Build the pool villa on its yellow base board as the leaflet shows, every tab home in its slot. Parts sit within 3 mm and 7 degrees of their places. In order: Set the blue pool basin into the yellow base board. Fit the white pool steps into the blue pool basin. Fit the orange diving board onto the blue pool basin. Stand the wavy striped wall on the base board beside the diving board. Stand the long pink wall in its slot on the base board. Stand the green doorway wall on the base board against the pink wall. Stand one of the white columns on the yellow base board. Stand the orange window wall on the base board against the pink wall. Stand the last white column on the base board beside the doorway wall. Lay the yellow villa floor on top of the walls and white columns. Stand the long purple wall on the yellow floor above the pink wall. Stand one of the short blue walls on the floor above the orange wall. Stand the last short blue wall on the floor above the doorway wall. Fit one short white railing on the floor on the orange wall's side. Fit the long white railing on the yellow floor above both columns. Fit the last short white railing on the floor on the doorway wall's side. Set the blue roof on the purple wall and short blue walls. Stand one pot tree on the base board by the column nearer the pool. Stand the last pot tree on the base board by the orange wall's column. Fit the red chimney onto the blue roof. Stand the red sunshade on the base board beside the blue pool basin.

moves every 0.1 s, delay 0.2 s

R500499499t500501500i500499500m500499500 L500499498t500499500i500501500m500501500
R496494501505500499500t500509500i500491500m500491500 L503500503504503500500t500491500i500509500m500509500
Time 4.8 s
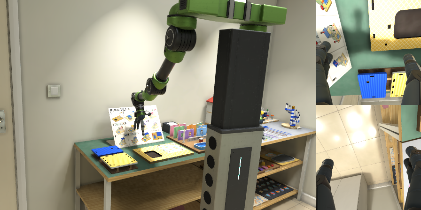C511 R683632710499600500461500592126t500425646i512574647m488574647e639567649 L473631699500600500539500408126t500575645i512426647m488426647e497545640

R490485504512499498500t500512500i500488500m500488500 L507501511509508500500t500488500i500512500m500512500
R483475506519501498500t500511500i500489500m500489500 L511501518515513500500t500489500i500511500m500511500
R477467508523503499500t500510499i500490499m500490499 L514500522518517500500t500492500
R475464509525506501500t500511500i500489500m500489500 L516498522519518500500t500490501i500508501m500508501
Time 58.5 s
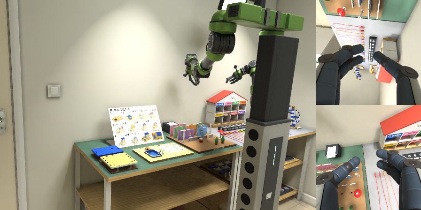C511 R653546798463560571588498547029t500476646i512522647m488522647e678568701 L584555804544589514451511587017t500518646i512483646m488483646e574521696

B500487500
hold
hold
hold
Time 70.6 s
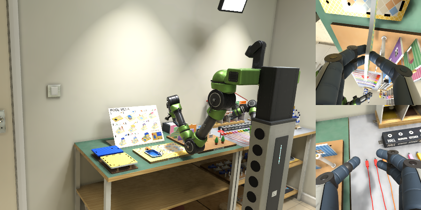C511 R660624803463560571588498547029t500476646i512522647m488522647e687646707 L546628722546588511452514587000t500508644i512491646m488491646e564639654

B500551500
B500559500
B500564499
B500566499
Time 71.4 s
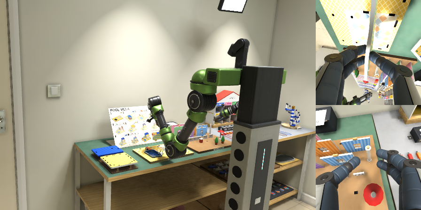C511 R626624780463560571588498547029t500476646i512522647m488522647e653646684 L511628700546588511453514587000t500508644i512491646m488491646e530639631

B501528500
B501514500
hold
hold
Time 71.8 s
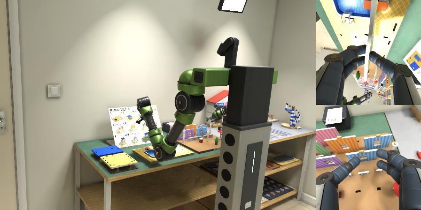C511 R610623770464560571588498547029t500476646i512522647m488522647e638646674 L496628690546588511453514587000t500508644i512492646m488491646e515639622

hold
hold
hold
hold
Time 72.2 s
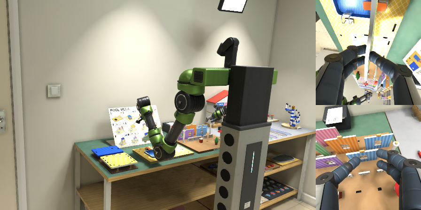C511 R611624771463560571588498547029t500476646i512522647m488522647e637646674 L496628690546588510453514587000t500508644i512492646m488491646e514639621

hold
hold
L495507508
L488516517
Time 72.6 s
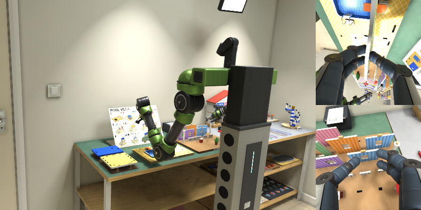C511 R610624770463560571588498547029t500476646i512522647m488522647e637646674 L496628690546588511453514587000t500508644i512492646m488491646e514639621

L481526526
L478531531
L480533529
L485531523
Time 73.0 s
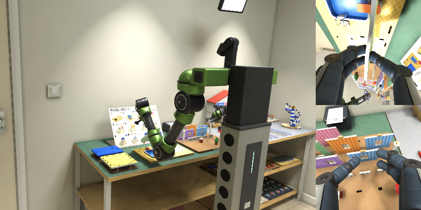C511 R611624770463560571588498547029t500476646i512522647m488522647e637646674 L493631694546588510453515587000t500508644i512492646m488491646e513638622

L491523513
L495513506501499501500
hold
Lt500472483
